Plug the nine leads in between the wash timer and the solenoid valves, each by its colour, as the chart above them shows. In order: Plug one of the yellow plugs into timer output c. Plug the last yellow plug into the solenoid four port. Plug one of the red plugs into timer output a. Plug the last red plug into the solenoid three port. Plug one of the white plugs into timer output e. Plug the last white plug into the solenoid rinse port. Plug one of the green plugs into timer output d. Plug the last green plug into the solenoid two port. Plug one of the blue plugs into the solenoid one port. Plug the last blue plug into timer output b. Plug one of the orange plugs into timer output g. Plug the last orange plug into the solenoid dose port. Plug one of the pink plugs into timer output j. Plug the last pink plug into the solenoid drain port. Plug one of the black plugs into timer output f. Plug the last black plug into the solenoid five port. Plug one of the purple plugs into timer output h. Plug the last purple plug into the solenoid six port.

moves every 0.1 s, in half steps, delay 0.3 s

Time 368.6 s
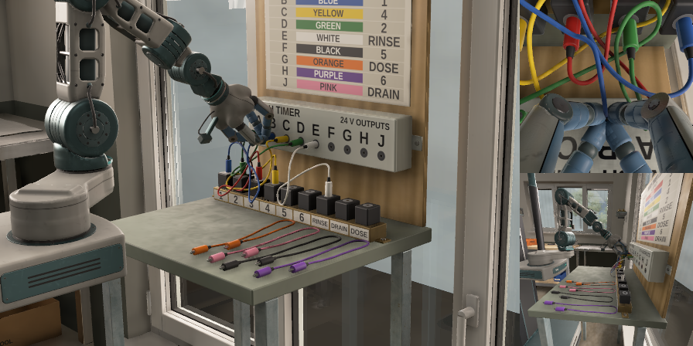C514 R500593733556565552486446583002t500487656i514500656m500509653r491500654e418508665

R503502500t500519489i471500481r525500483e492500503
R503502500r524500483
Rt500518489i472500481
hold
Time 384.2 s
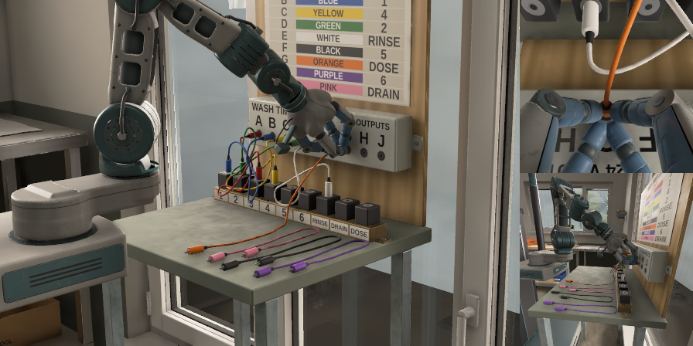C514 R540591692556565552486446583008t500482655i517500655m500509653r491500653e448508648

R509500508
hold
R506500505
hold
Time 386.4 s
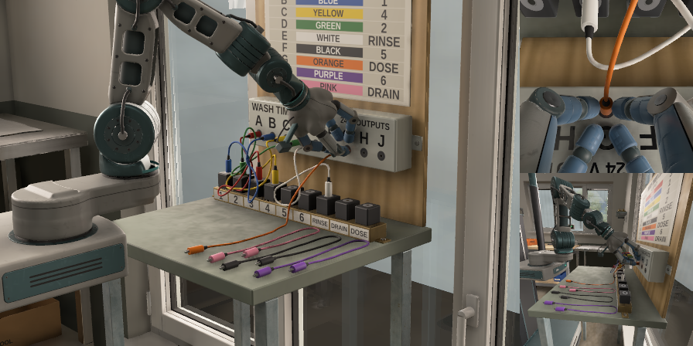C514 R540590692556565552486446583023t500477657i522500657m500519655r481500655e448508648

R457478458512532540500t500501500m500499500r501500500
R454488456514544553500m500498499r502500499
R451498456513556560500
R452504454510562563500m500498500r502500500
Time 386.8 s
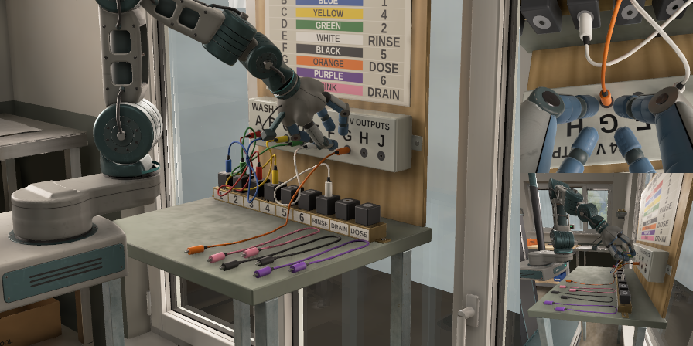C514 R534585686553569549500442581030t500476658i523500657m500526658r475500658e439508648

R449510455506566562500m500499500r501500500
R448512453503570559500
R447514455500572557500
R444518455497574554500
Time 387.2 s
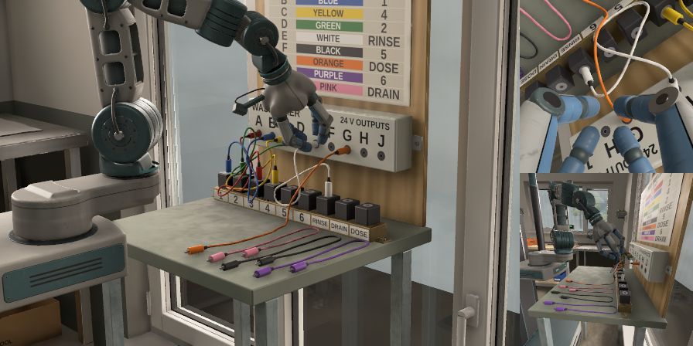C514 R523585676538585538555447565027t500477658i523500657m500524658r477500658e433508649

R439524454491576551500
R435528452487578547500
R432534453482580543500
R431538454478580539500
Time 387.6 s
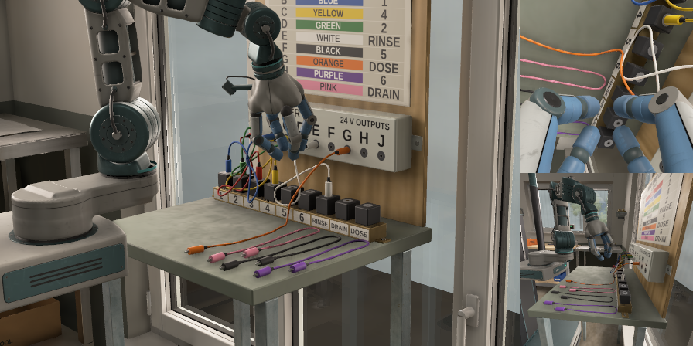C514 R511589666518596523594477524027t500477658i523500657m500523658r477500657e432508650

R430540456472580537500
R430540458469580534500
R433542461465580530500
R436544464460578526500
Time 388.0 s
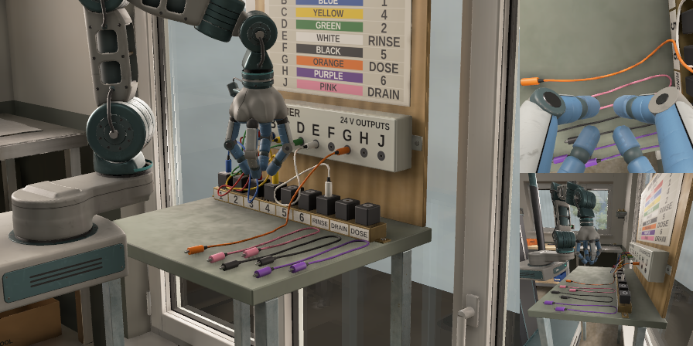C514 R497596656497600506595505469027t500477658i523500657m500523658r477500657e431508652

R436546467455578524500
R439548469452576521500
R446548476447574517500
R452546481445570513500
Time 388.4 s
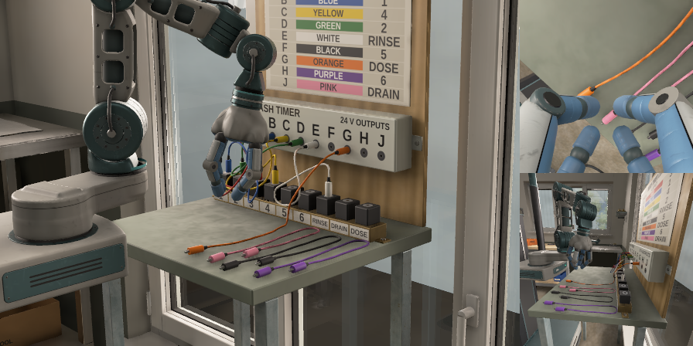C514 R483605648475596490561508421027t500477658i523500657m500523658r477500657e435508655

R460542488445562507500
R468536490449552506500
R480526495462536503500
R489516498476522503500
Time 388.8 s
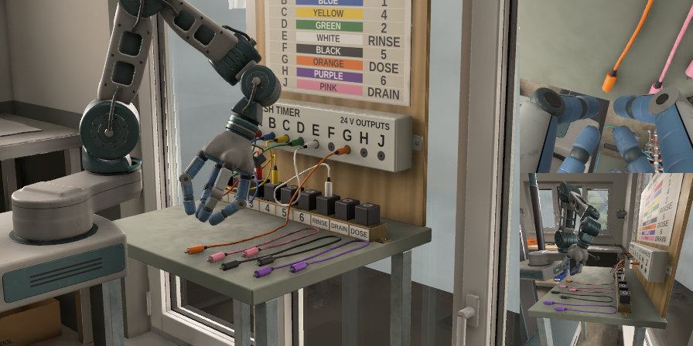C514 R471614642455585474514478403027t500477658i523500657m500523657r477500657e447510659

R496508499489510501500
hold
R500500500
hold
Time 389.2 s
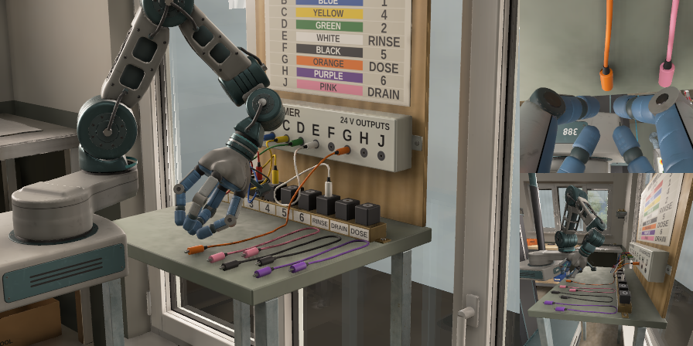C514 R467619641445577466492455411027t500477658i523500657m500523657r477500657e457516664

hold
R501504501499498501500
R503512503496496507500
R507522507491492513500
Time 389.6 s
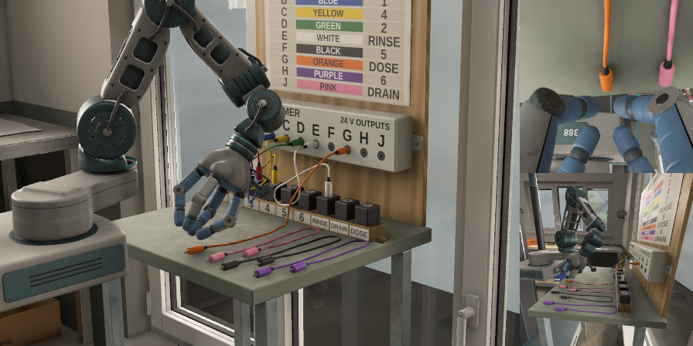C514 R467619641445577466492454411027t500477658i523500657m500523658r477500657e457516664

R510530509487490518500
R510532509488492516500
R506530505492496512500
R503522500497500506500
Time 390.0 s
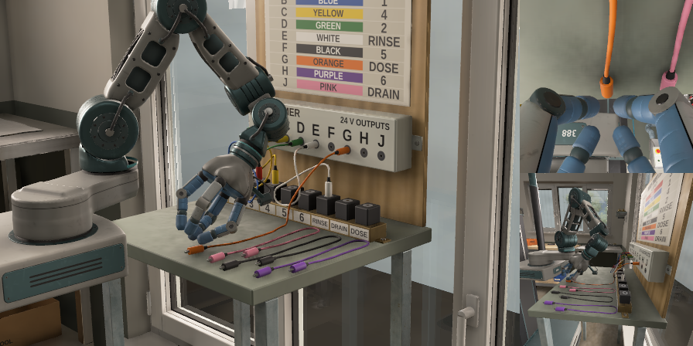C514 R468622642442571460498450413027t500477658i523500657m500523657r477500657e462519667

R501514501
R501510501t500498500i501500501
Rt500497501
Rt500496501i503500502
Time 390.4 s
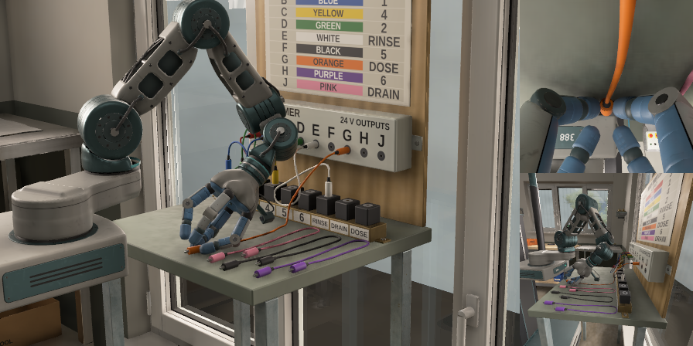C514 R469627643438564455504446416025t500479657i521500656m500523657r477500657e472527672

Rt500495502i504500503
Rt500494502i505500503
Rt500496502i504500502m500495500r505500500
hold
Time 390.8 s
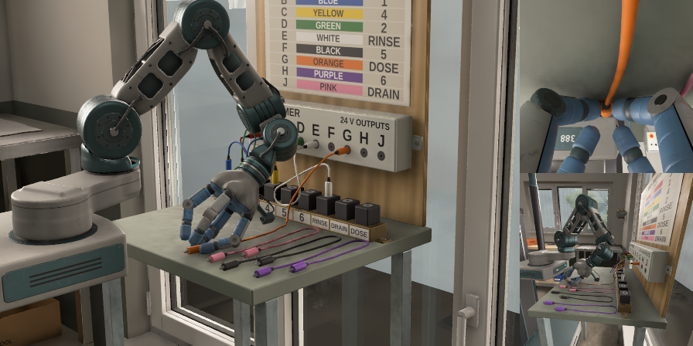C514 R469627643438564456504446416024t500480656i520500656m500523658r477500657e472527672

Rt500497501m500495500r505500500
Rt500498501i501500500m500499499r501500499
Rt500504498i492500496m500491495r509500495
Rt500509496i484500493m500484491r516500491
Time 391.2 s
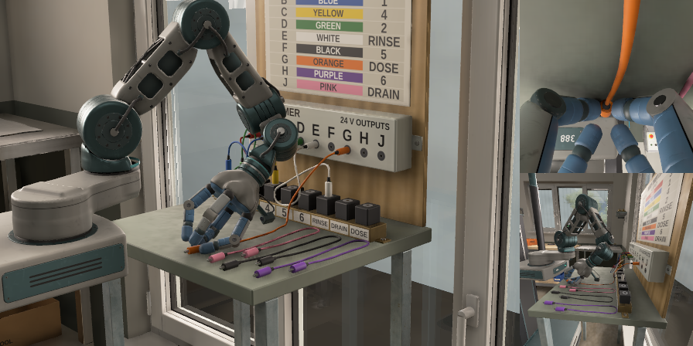C514 R469627643438565456504446416020t500480656i520500656m500519658r481500658e472527672

R501506499t500512494i480500490m500481489r519500489
Rt500511495m500487492r513500492
hold
hold
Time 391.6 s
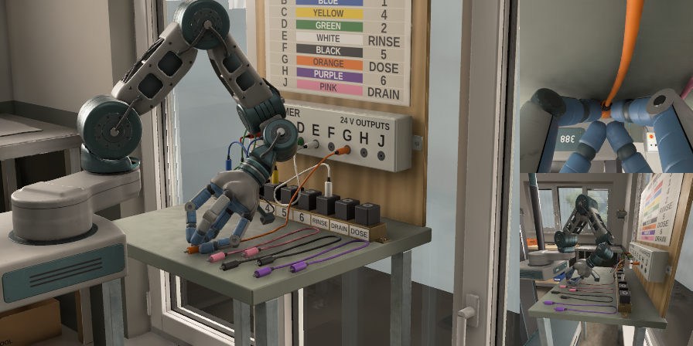C514 R469627643438565456504446416010t500482655i518500655m500510653r490500653e472527672

R500500497
R501494499
R501484499501500499500
R503472500504500493500t500506497i488500494m500495497r505500497
R510462501511500485500t500502499i494500497m500501500r499500500
R520452502517500478500
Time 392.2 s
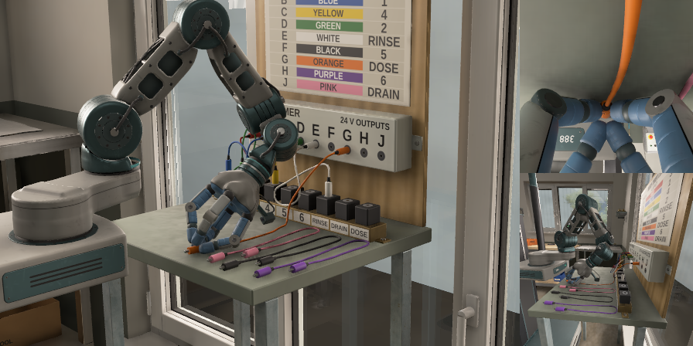C514 R469627643438565456504446416009t500482655i518500655m500510652r491500652e472527671

R536448502525500469500
R548448506530498460500
R560450508533498457500t500505498i492500496m500497499r503500499
R571454510533500457500t500504499i493500497m500498500r502500500
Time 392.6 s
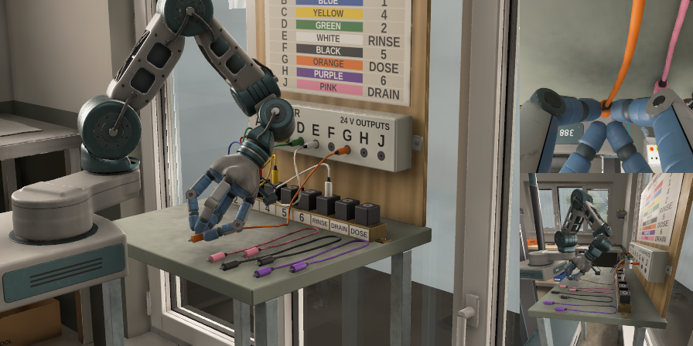C514 R473618643447576463498455411012t500480656i519500656m500512653r488500653e458516665

R581460511532500459500t500505498i492500496m500497499r502500499
R584464511530500460500t500506498i490500496m500495498r505500498
R587468514529500462500t500508496i487500494m500493496r507500496
R590472516528500463500t500509496i485500493m500492495r509500495
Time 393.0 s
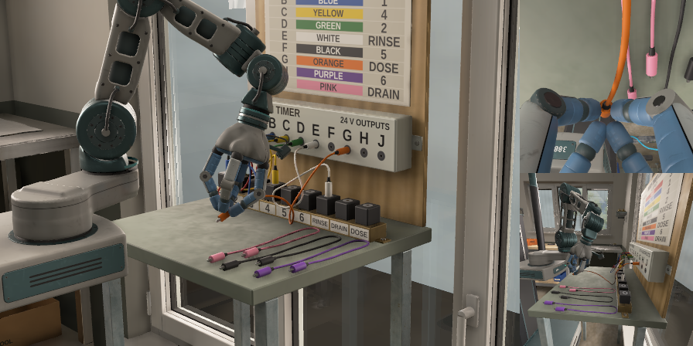C514 R485610646471593480489476404012t500480656i518500656m500512653r489500653e445510659

R593478516528500463500t500510495i484500491m500490494r510500494
R593482516529500462500t500511494i482500490m500488493r512500493
R593488516529500462500
R594494518529500462500
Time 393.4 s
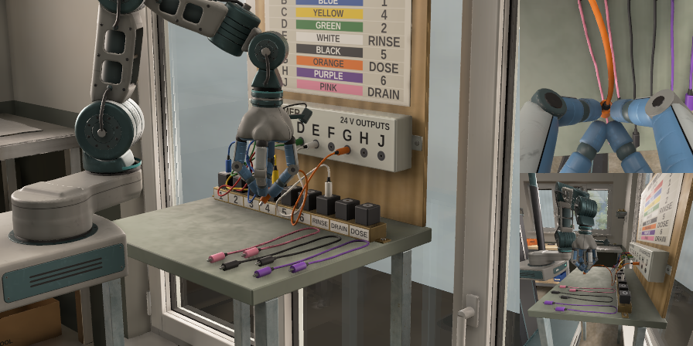C514 R503603649498600500486500401010t500481656i518500656m500510653r490500653e439509655

R599502519529498462500
R597508520529498462500
R590516519526500465500
R577522519522500469500
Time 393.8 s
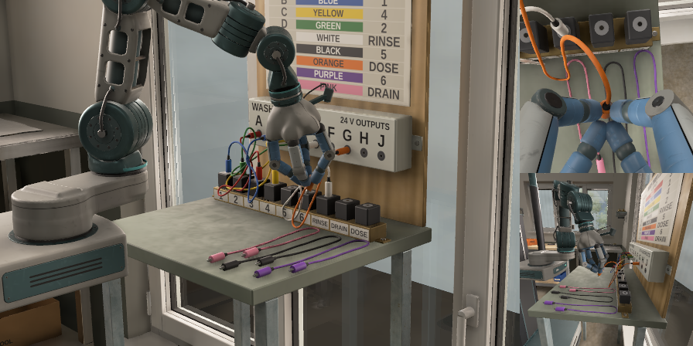C514 R526600654527594522491525404009t500482655i517500656m500510653r491500653e446509649

R559526515517500478500
R540528509511500485500
R520522507507500493500
R507516504t500508496i485500492m500492495r508500495
